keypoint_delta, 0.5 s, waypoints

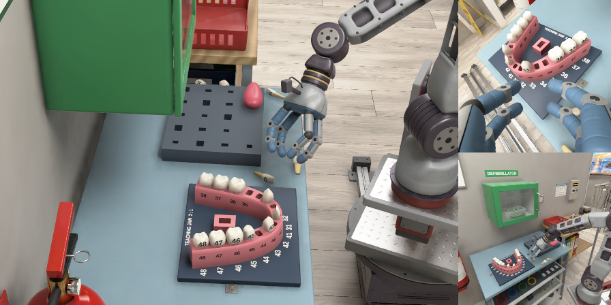R 150 976 1301, -35 73 -59, -67 24 70, 36, tips 18 -26 146, 18 26 146, -18 26 146, -18 -26 147. Base. Camera 1100, 2 60 80, 100 -3 0

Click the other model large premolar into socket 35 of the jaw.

R511502551487467478569524486t500500500i500500500m500500500r500500500 B500500500
